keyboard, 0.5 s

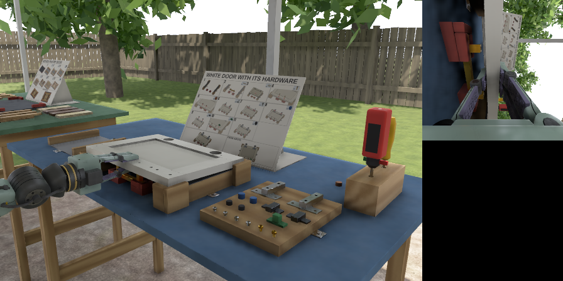R -214 295 889, 70 1 71, 1 -100 1, 20. Base. Camera 360, 0 26 97, 100 0 0

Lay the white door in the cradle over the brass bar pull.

> a1 f10 i1 l1 x9
